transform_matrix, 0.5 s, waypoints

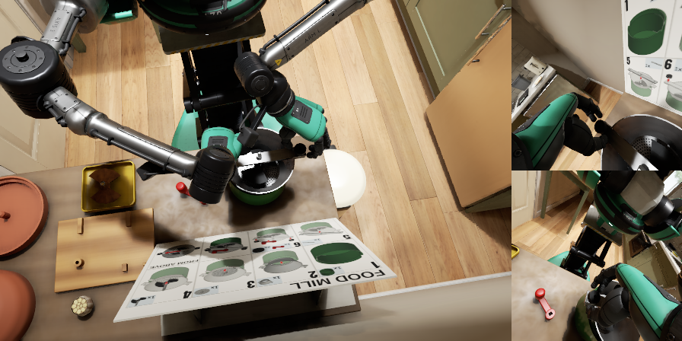R 453 -64 139, 1 -1 -100, -97 24 -1, 32, tips 15 23 124, 24 70 126, 6 71 125, -10 40 66, -21 39 60. L 463 114 141, 0 1 -100, -49 -87 -1, 32, tips 15 -23 125, 24 -70 125, 7 -70 125, -10 -40 66, -21 -39 59. Base. Camera 736 -51 800, -35 9 -93, 24 97 0
right matrix: -0.239 -0.971 0.008 0.453 -0.971 0.239 -0.012 -0.064 0.010 -0.011 -1.000 0.139; gripper: 0.032; thumb: 0.015 0.023 0.124; index: 0.024 0.070 0.126; middle: 0.006 0.071 0.125; ring: -0.010 0.040 0.066; little: -0.021 0.039 0.060
left matrix: 0.870 -0.494 -0.001 0.463 -0.494 -0.870 0.014 0.114 -0.008 -0.012 -1.000 0.141; gripper: 0.032; thumb: 0.015 -0.023 0.125; index: 0.024 -0.070 0.125; middle: 0.007 -0.070 0.125; ring: -0.010 -0.040 0.066; little: -0.021 -0.039 0.059
base: 0.000 0.000 0.000

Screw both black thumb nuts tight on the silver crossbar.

right matrix: -0.257 -0.966 0.008 0.453 -0.966 0.256 -0.014 -0.064 0.011 -0.011 -1.000 0.139; gripper: 0.006; thumb: 0.016 0.032 0.124; index: 0.024 0.063 0.125; middle: 0.006 0.062 0.125
left matrix: 0.862 -0.508 -0.002 0.462 -0.508 -0.862 0.010 0.115 -0.007 -0.008 -1.000 0.140; gripper: 0.016; thumb: 0.015 -0.031 0.125; index: 0.023 -0.062 0.126; middle: 0.007 -0.061 0.125; little: -0.021 -0.039 0.060
